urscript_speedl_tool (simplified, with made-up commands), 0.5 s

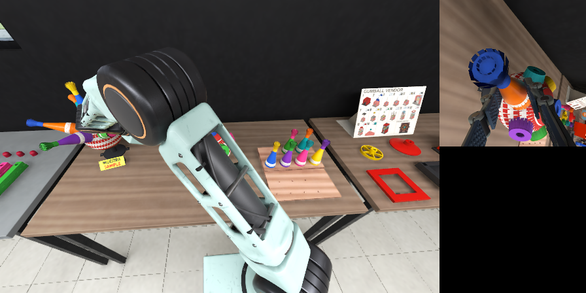R -193 442 505, 51 66 54, 41 -75 52, 42. Base. Camera 661, 0 71 70, 100 0 0

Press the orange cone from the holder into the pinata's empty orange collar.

speedl(in_tool([-0.032, 0.003, 0.041, 0.00, -0.02, 0.00]), a=5)
rq_move(184)
set_base([0.000, 0.000, 0.002])
